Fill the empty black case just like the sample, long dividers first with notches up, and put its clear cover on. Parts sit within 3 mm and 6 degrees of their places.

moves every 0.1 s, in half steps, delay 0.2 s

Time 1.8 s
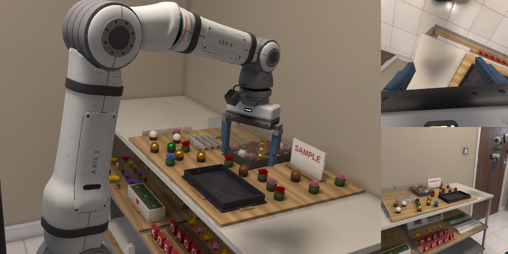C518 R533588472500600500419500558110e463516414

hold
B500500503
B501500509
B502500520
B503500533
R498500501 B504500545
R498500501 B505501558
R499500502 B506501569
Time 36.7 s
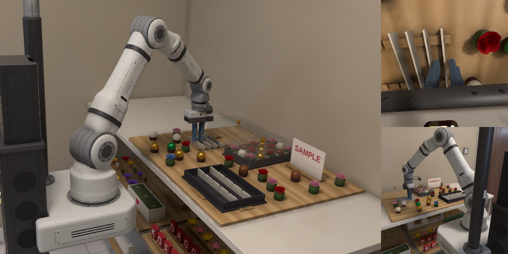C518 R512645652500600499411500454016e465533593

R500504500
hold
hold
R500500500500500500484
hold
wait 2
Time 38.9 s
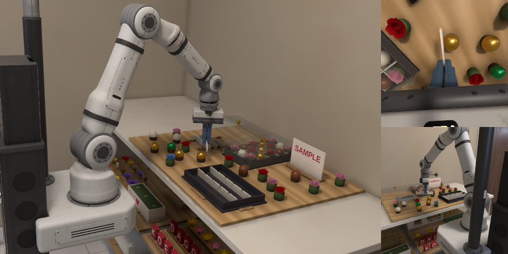C518 R519635619500600500400500499002e460523573

R523500403498540499500
R523500403498538499500
R523498403500538500500
R521500406500538500500
R521500404498538501500
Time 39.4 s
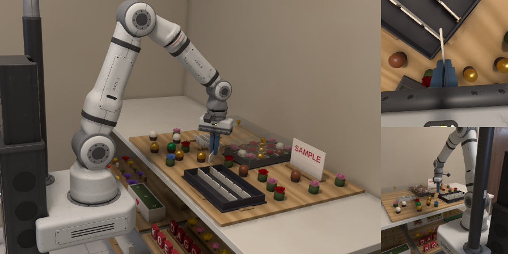C518 R525635595500600500405500532002e458520562

R523500403498538501500
R523498403498538501500
R523498403498538501500
R523500405498538499500
R523502405498538499500
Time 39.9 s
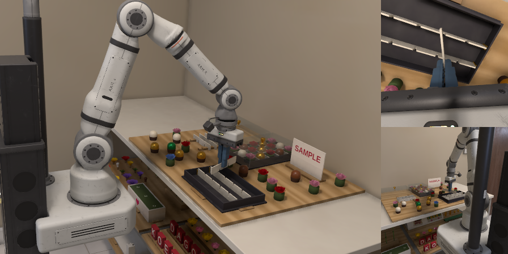C518 R531635566500600501425499567002e458519554

R522502408498536501500
R519508421500530500500
R513520445500522500500
R508520469498514501500
hold
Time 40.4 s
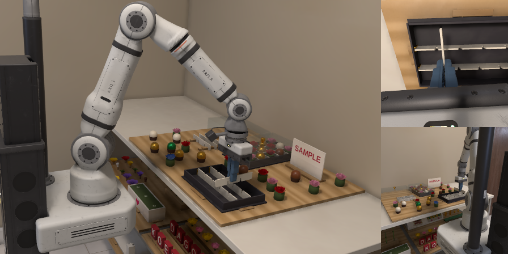C518 R536636543500600501450499587002e462520547

R501500498
hold
hold
R501508502
R503516503501500502500
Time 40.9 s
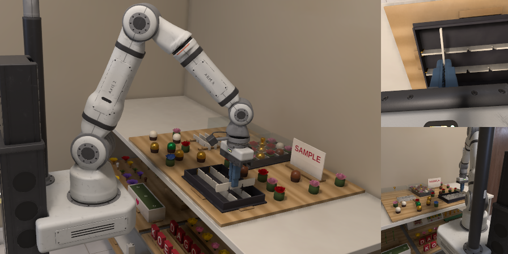C518 R537638540500600500454500589002e464521546

R502520501
R500518500
R498518501
R500520500
R500520500
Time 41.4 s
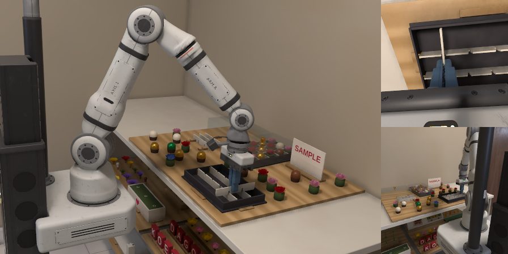C518 R537643541499600500454500589002e467523545

R500516500
R500510500
hold
hold
hold
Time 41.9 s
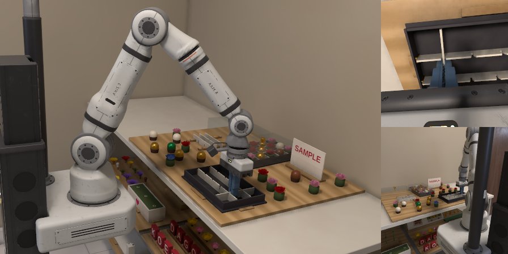C518 R537647541499600500454500589002e470524545

R500500500500500500514
hold
hold
hold
R500490500
R500474500
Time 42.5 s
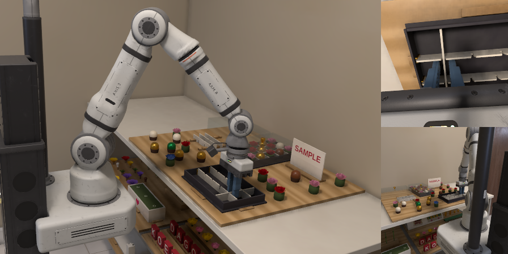C518 R537647541499600500454500589016e471524545

R498464507500498500500
R497468519500492500500
R494478541500484500500
R490488565500476500500
R486494580500470500500
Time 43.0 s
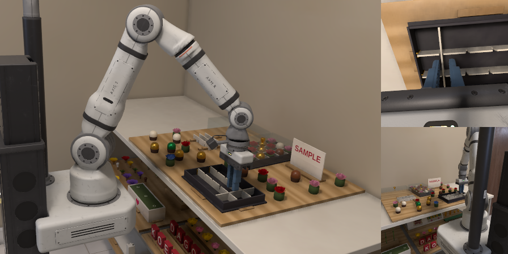C518 R536641543499600500452500588016e466522546

R486496588500466500500
R484496591500464500500
R483494593502462499500
R485494593502462501500
R485496593502464501500
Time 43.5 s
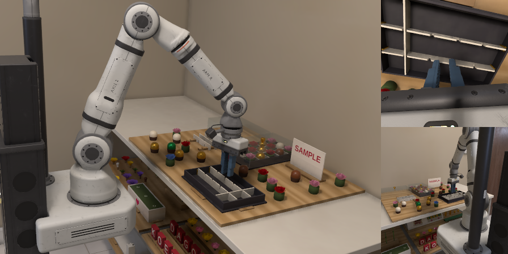C518 R533639564499600499429500571016e463521553

R485498593502464499500
R485494593502464499500
R485494593502464499500
R485496593500464500500
R485496593500464500500
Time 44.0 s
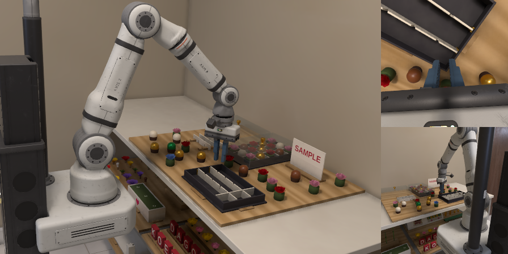C518 R529637589500600499409500542016e462521561

R485496593502464499500
R484494591502464499500
R484494591502464501500
R485496593502464501500
R485496593500464500500
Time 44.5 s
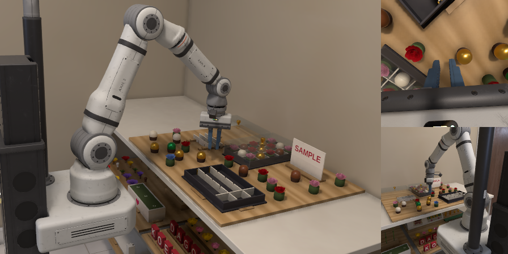C518 R525636614500600499400500509016e463524571

R483496593500464500500
R483496593502464499500
R486498588502464499500
R485500585502466499500
R487510569502472499500
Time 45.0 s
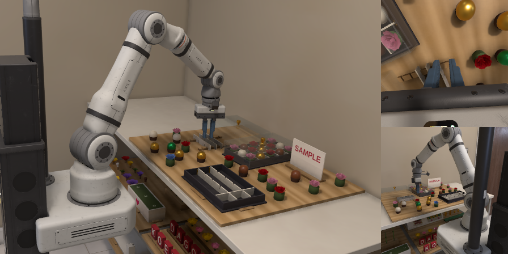C518 R521635640500600499403500475016e465528583

R494522547500482500500
R498522523500490500500
R498510509
hold
R500498500
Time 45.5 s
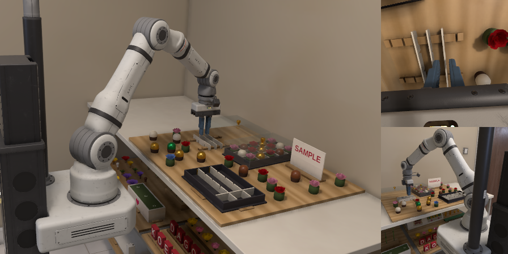C518 R519639655500600499411500454016e467534593

hold
R500508500
R498522501
R498532501
R500532500
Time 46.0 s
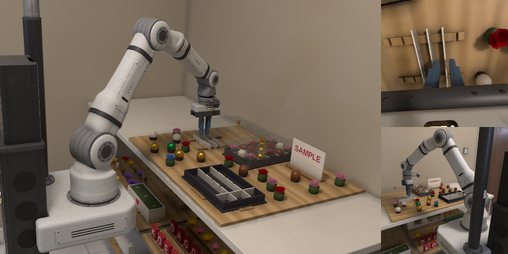C518 R518639656500600500411500454016e467534594

R500528500
R500524500
R500516500
hold
hold
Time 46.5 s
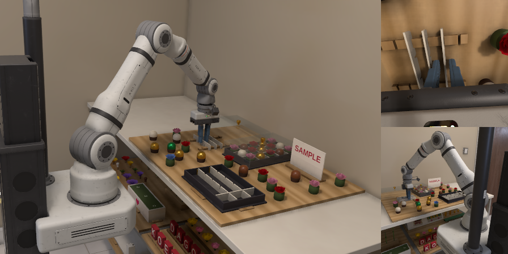C518 R518647656500600500411500454016e469537596

hold
R500500500500500500484
hold
hold
hold
hold
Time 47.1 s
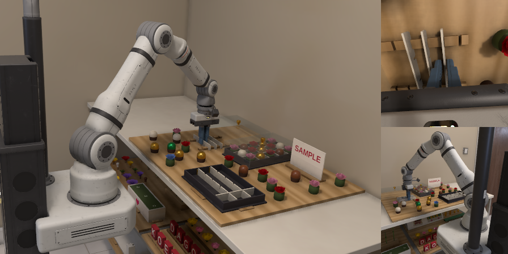C518 R518648656500600500411500454005e470537596

hold
R500490500
R500470500
R502460491500504500500
R502462475500512500500
R504470451500520500500
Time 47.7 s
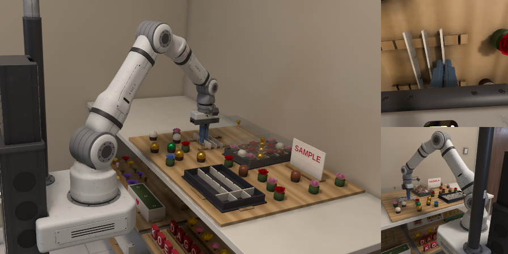C518 R518645656500600500411500454002e469536596

R509476432500530500500
R511480416500536500500
R512484412500538500500
R512486410500538500500
R512490410498538501500
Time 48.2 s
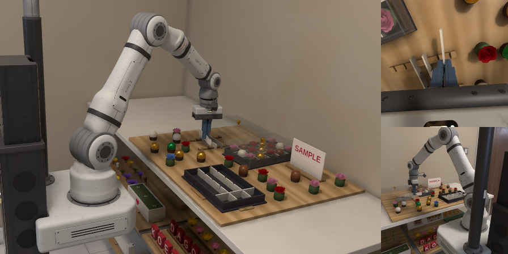C518 R520638644500600500404500471002e465529585

R512494410498538501500
R512496410498538501500
R512496410500538500500
R512498410500538500500
R510500411498538501500
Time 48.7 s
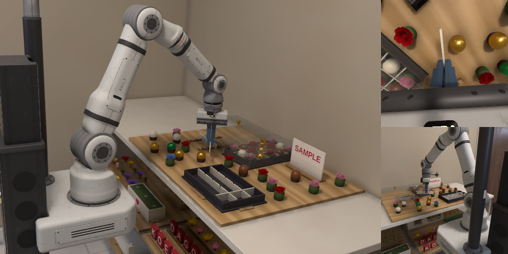C518 R523635617500600500401500510002e462523572

R512500410498538501500
R512500410500538500500
R512498410500538500500
R510500411498538501500
R512500412498540501500
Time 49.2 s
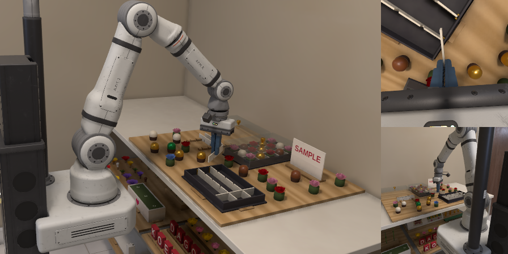C518 R526635593500600501411500545002e459520561

R512500410498540501500
R512500410498538501500
R512500412499536498500
R511502415499536498500
R510508425498532501500
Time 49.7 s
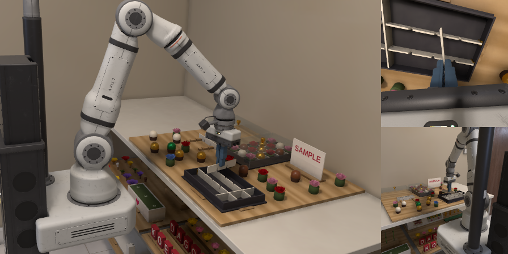C518 R529635568500600500433499574002e457519554

R507518447498522501500
R505520472498512501500
R501510489
R501502498500502500500
hold
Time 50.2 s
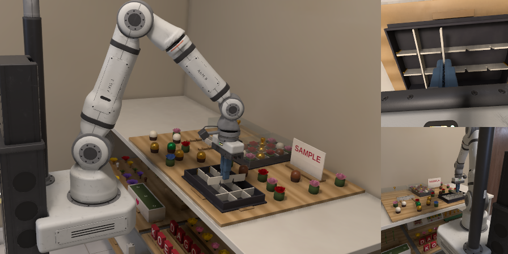C518 R531638552500600500453500588002e460520549

hold
R501506502
R502514501501502502500
R502518501
R500518500
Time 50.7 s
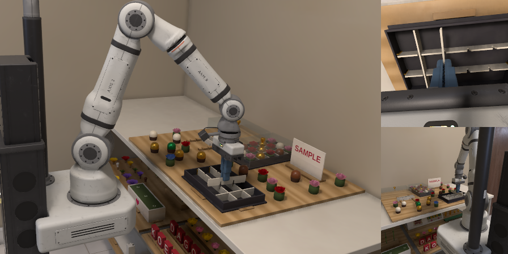C518 R531639551500600500454500589002e461520549

R498518501
R500520500
R500520500
R500518500
R500514500
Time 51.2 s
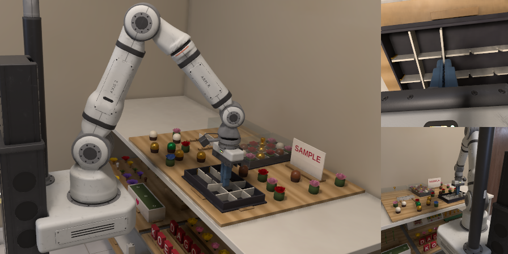C518 R531644551499600500455499589002e465521549

R500510500
hold
hold
R500498500
R500488500
R500476500
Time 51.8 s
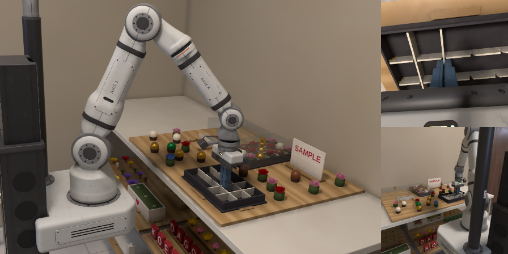C518 R531646551500600501455499589002e465522549

R500470500
R500472500
R500478500
R500488500
hold
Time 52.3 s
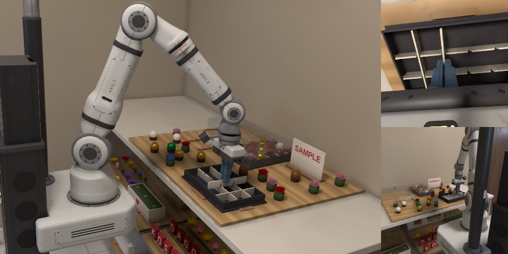C518 R531640551499600500455499589002e462520549

hold
R500506500
R500512500499498498500
R500516500
R498516501
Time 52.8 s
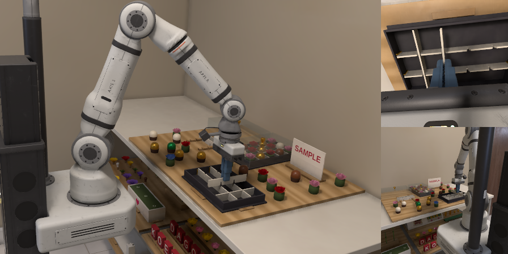C518 R531639551499600500455499589002e461520549

R500516500
R500518500
R499518498
R498516499
hold
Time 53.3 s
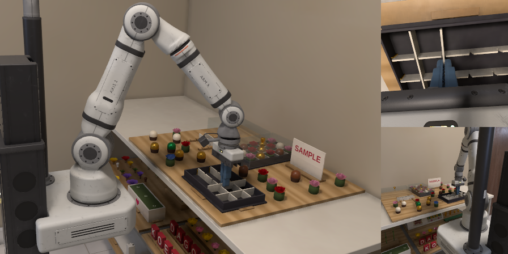C518 R531644551500600500454500589002e464521549

R500502500
hold
hold
R500502500500500500514
hold
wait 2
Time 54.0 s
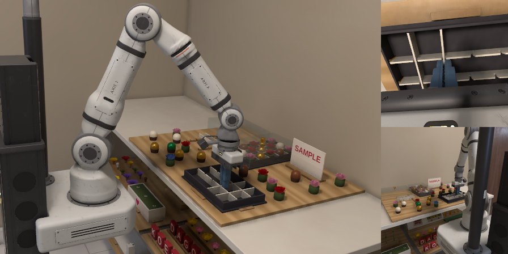C518 R531646551500600500454500589002e465522549

hold
hold
R500496500
R500482500
R501468502
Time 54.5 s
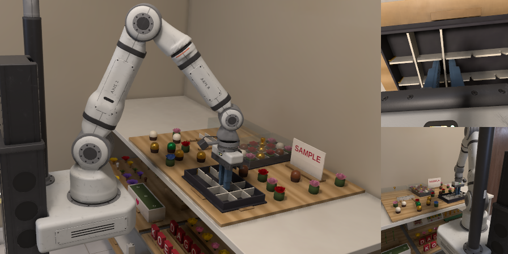C518 R531646551500600500454500589016e465522549

R500466515500494500500
R497472530500488500500
R497484550500480500500
R497492567500472500500
R496496580500466500500
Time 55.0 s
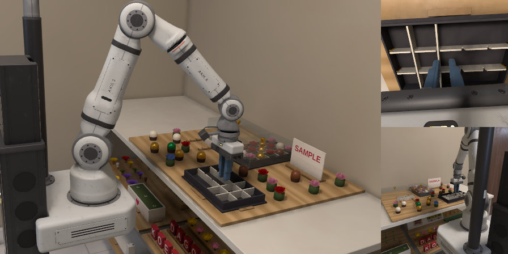C518 R531639556500600500449500586016e461520550

R495496584500464500500
R493496586500464500500
R493496586502464499500
R493496586502464501500
R493498586501464502500
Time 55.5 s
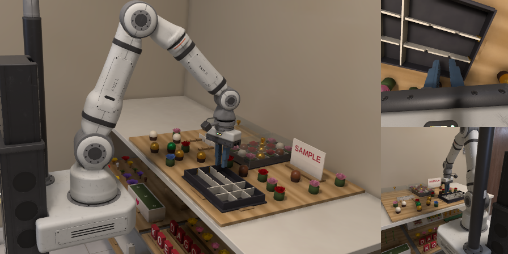C518 R530638578500600499424501565016e460520557

R493498586500464500500
R493496586502464499500
R493494586502464499500
R495496586502462499500
R493498586500462500500
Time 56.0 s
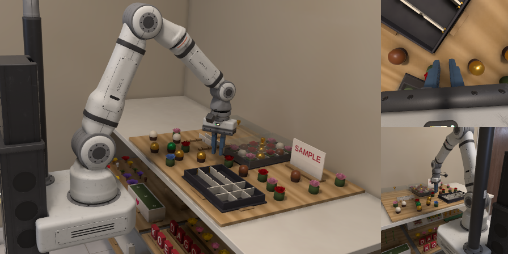C518 R528637601500600499407500536016e462522565

R493496586500464500500
R493496586502464499500
R495496584502464499500
R495496584500464500500
R493496586500464500500
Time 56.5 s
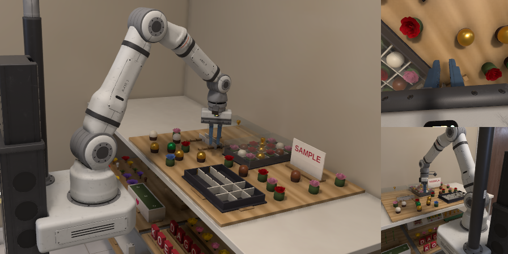C518 R527636625500600500400500501016e465526575

R493496586502464501500
R493498584502466501500
R494502582500466500500
R495506576500468500500
R496516555502476499500
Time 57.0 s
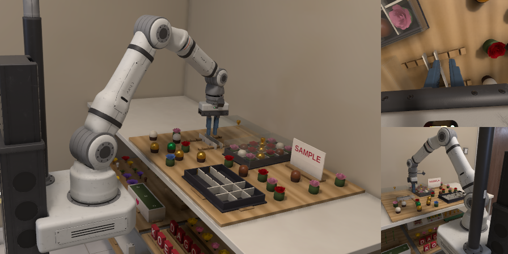C518 R525635646500600500404500471016e468532588

R498522532502486499500
R500516515
hold
hold
hold
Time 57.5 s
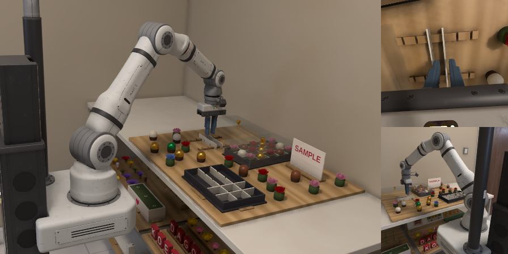C518 R525639659500600500411500454016e471538596

hold
R498514501
R498530501
R499534502
R498530501
R498526499
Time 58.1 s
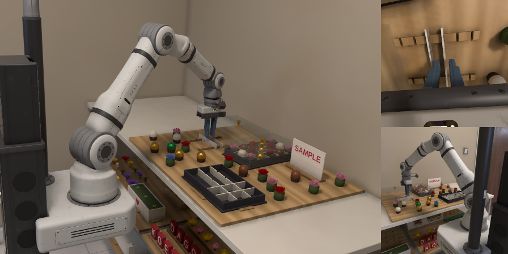C518 R525642659500600500411500454016e472538597

R499522498
hold
R500502500
hold
hold
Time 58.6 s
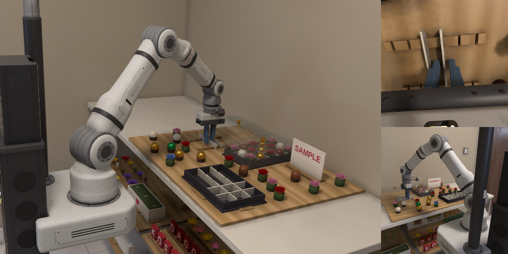C518 R524648659500600500411500454016e473540599

R500500500500500500484
hold
hold
R500498500
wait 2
R500490500
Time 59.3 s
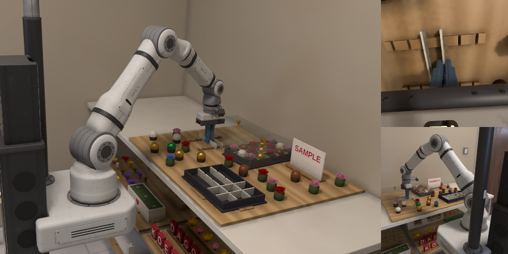C518 R524648659500600500411500454003e473541599

R500472500
R499460490500504500500
R500462475500512500500
R501470454500520500500
R502476435500530500500
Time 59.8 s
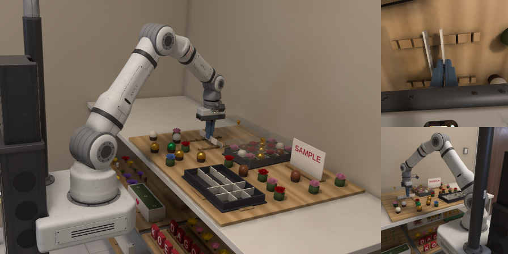C518 R524642657500600500410500456002e472538597

R503480423500536500500
R502484419498538501500
R501486417498538501500
R501490417500538500500
R501492417500538500500
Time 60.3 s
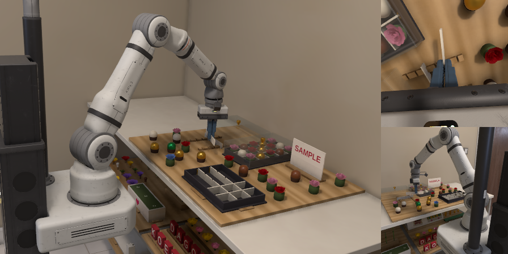C518 R525637639500600500401500485002e468530585

R501496417498538501500
R501498417498538501500
R501498417500538500500
R501498417500538500500
R501498417498538501500
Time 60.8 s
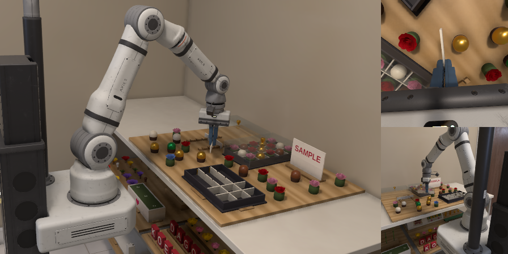C518 R525635616500600500402500521002e463524573

R502500419498538501500
R502500419500538500500
R501500417500538500500
R501500417498538501500
R503498417498538501500
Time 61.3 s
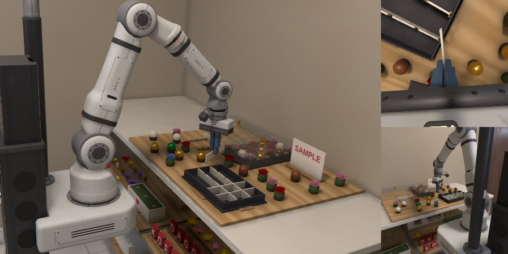C518 R525635594500600501416500555002e459520562

R503498417500538500500
R502500419500538500500
R500504421498538501500
R501510432498532501500
R502518450498522501500
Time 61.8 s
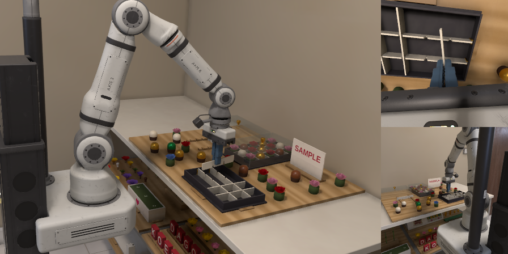C518 R525635571500600501441499581002e455519555

R501518473498512501500
R499510490
R499502498499502498500
hold
hold
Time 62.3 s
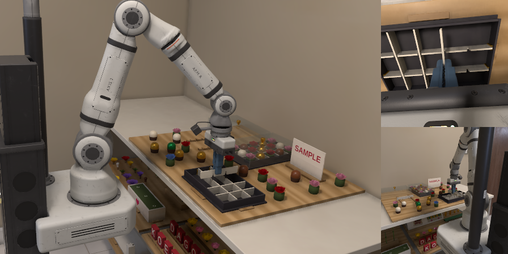C518 R525639562500600500454500589002e456519552

R500508500
R500518500
R500520500
R502518499
R500518500
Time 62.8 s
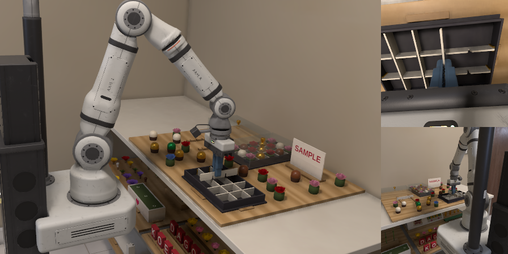C518 R526641562500600500454500589002e457519552

R500522500
R500520500
R500518500
hold
R498504501
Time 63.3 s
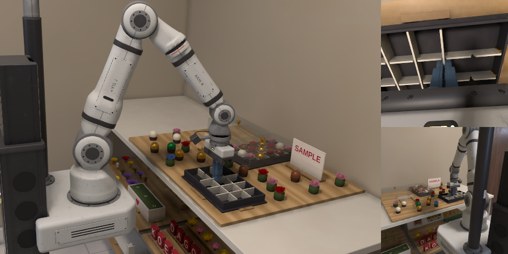C518 R526646562500600500454500589002e461520553

hold
hold
R500502500500500500514
hold
hold
hold
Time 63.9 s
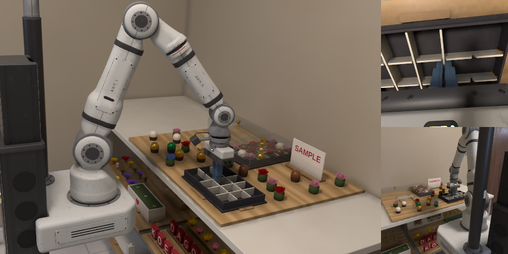C518 R526647562500600499454501589003e462521553

hold
hold
R500490500
R500474500
R500466506500498500500
R501468518500492500500
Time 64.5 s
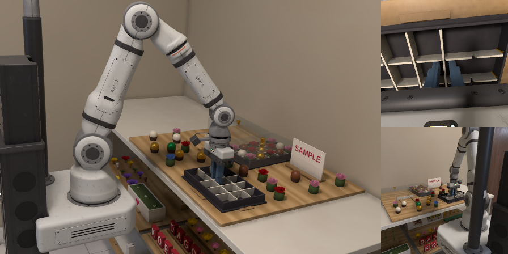C518 R526647562500600499454501589016e462521553

R502478539501482502500
R502488557501474502500
R502494572500468500500
R504496578500466500500
R504496580500464500500
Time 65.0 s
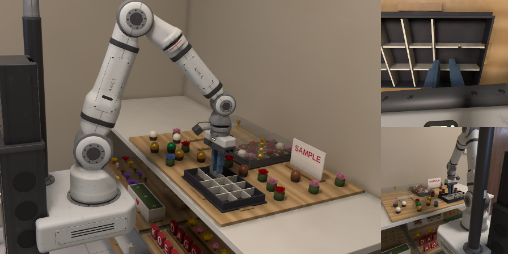C518 R526640570500600500444500583016e458520555

R504494580502464499500
R502494580502464499500
R502494580502464499500
R504496580500464500500
R504496580500464500500
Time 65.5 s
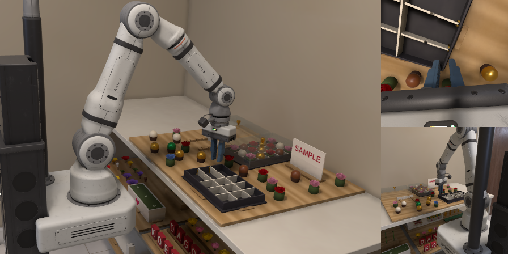C518 R527638591500600499420501559016e461521562

R504496580501464502500
R502494580502464501500
R502494580502464499500
R502494580502464499500
R504496580500464500500
